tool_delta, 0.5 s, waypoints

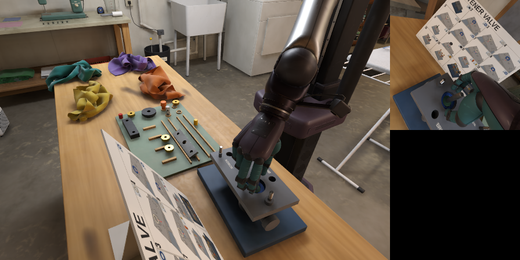R 136 380 344, 2 100 -1, -67 0 -74, 45, tips 15 17 124, 24 77 126, 6 77 125, -10 40 66, -22 39 59. Base. Camera 492, 1 59 80, 100 -1 0

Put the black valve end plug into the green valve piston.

R413483467500500496517t500491500i500509500m500508500r500500500l500500500 B500500500
